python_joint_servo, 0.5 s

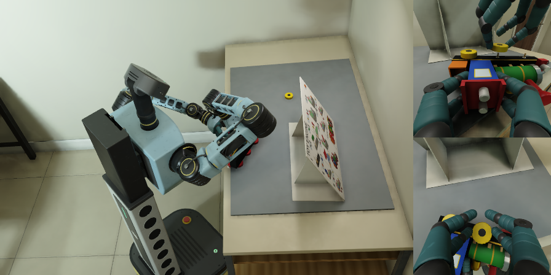R joints 123 22 -112 123 -87 97 58, 395 -131 895, 33 -47 -82, -82 -58 0, 12, tips 19 -16 129, 19 12 127, -19 24 131, -19 -25 131. L joints 41 53 -73 122 -72 10 -144, 402 -34 825, 27 -95 -19, -96 -28 3, 38, tips 19 27 131, 19 -27 130, -19 -27 131, -19 27 131. Torso joints 558. Base. Camera -373 -1099 2213, 35 59 -72, 78 -61 -13
right.servo_j([2.149, 0.381, -1.956, 2.151, -1.512, 1.696, 1.018])
right.gripper.move(0.012)
right.move_thumb(0.019, -0.016, 0.129)
right.move_index(0.019, 0.012, 0.127)
right.move_middle(-0.019, 0.024, 0.131)
right.move_ring(-0.019, -0.025, 0.131)
left.servo_j([0.708, 0.929, -1.268, 2.130, -1.258, 0.177, -2.510])
left.gripper.move(0.038)
left.move_thumb(0.019, 0.027, 0.131)
left.move_index(0.019, -0.027, 0.130)
left.move_middle(-0.019, -0.027, 0.131)
left.move_ring(-0.019, 0.027, 0.131)
torso.move(0.558)
base.move(0.000, 0.000, 0.000)

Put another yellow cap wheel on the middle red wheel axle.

right.servo_j([2.124, 0.369, -1.977, 2.153, -1.540, 1.678, 1.040])
right.move_thumb(0.019, -0.015, 0.128)
right.move_middle(-0.019, 0.011, 0.127)
right.move_ring(-0.019, -0.011, 0.127)
left.servo_j([0.706, 0.929, -1.266, 2.130, -1.256, 0.178, -2.512])
left.gripper.move(0.023)
left.move_thumb(0.019, 0.017, 0.128)
left.move_index(0.019, -0.009, 0.125)
left.move_middle(-0.019, -0.008, 0.125)
left.move_ring(-0.019, 0.009, 0.126)
